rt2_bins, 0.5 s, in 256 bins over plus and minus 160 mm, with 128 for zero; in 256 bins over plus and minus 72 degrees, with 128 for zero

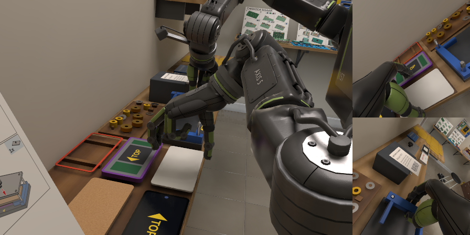R 432 -147 66, 3 -3 -100, -4 -100 3, 15, tips 13 31 124, 24 61 126, 6 62 125, -10 43 56, -22 41 51. L 406 158 55, 3 0 -100, -100 1 -3, 84, tips 15 3 125, 23 -96 126, 7 -96 125, -10 -40 66, -21 -39 60. Base. Camera 330 717 327, 15 -92 -35, -98 -20 10

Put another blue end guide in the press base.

0 128 127 121 128 128 128 253 128 128 128 128 128 128 128 128 128 128 128 128 128 128 128 128 128 128 128 128 128 32 128 128 128 128 128 128 128 128 128 128 128 128 128 128 128 128 128 128
